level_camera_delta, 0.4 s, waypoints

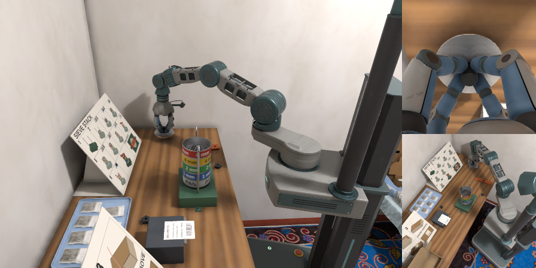R -177 674 1301, 0 100 0, -65 0 -76, 15, tips 0 -16 156, 17 0 156, 0 18 156, -17 0 156. Base. Camera 1529, 1 47 88, 100 -2 0

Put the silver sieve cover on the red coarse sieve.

R534386419500500500485t500522487i467500475m500465475r533500475 B500500500
